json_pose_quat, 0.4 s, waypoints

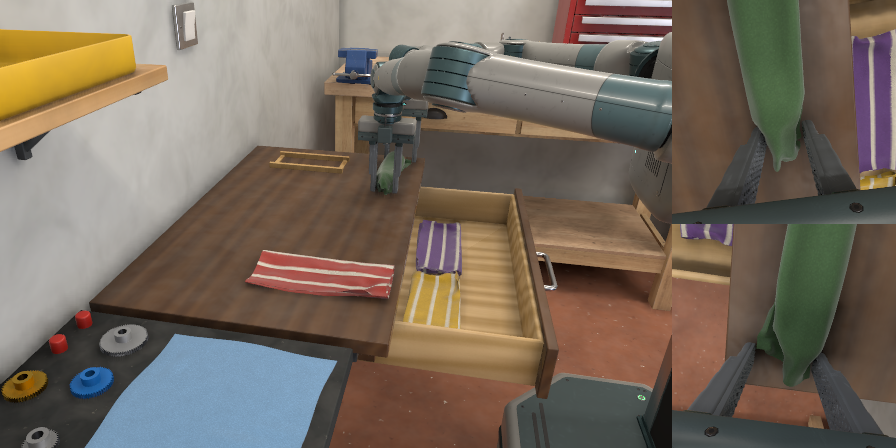R 620 -391 824, 0 0 -100, 100 0 0, 65. L 635 -166 823, 0 0 -100, -100 1 0, 42. Base. Camera 492 1058 1333, 19 -88 -45, -98 -21 1
{"right": {"position": [0.620, -0.391, 0.824], "rotation": [0.002, -0.708, -0.706, 0.000], "gripper": 0.065}, "left": {"position": [0.635, -0.166, 0.823], "rotation": [0.001, 0.705, -0.709, -0.001], "gripper": 0.042}, "base": [0.000, 0.000, 0.000]}

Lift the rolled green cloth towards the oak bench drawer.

{"right": {"position": [0.626, -0.390, 0.824], "rotation": [0.000, -0.708, -0.706, 0.000], "gripper": 0.044}, "left": {"position": [0.635, -0.166, 0.824], "rotation": [0.001, 0.705, -0.709, -0.002], "gripper": 0.021}}
